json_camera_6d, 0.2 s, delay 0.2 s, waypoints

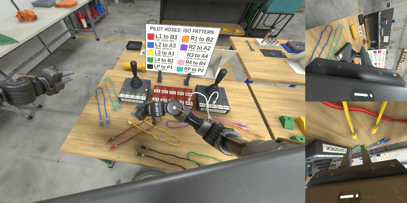R -111 61 744, -65 11 75, -48 70 -52, 27. L -401 -124 578, 19 -44 88, 51 -72 -47, 27. Base. Head -10 53. Camera 692, 0 -60 -80
{"right": {"position": [-0.111, 0.061, 0.744], "rotation": [0.586, 0.703, 0.404, -0.483, 0.703, -0.523], "gripper": 0.027}, "left": {"position": [-0.401, -0.124, 0.578], "rotation": [-0.838, -0.539, -0.087, 0.512, -0.719, -0.469], "gripper": 0.027}, "base": [0.000, 0.000, 0.000], "head": [-0.181, 0.926]}

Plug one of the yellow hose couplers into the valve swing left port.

{"right": {"position": [-0.110, 0.081, 0.766], "rotation": [0.586, 0.702, 0.404, -0.484, 0.704, -0.520], "gripper": 0.027}, "left": {"position": [-0.401, -0.124, 0.578], "rotation": [-0.837, -0.540, -0.087, 0.512, -0.719, -0.469], "gripper": 0.027}, "base": [0.000, 0.000, 0.000], "head": [-0.189, 0.923]}
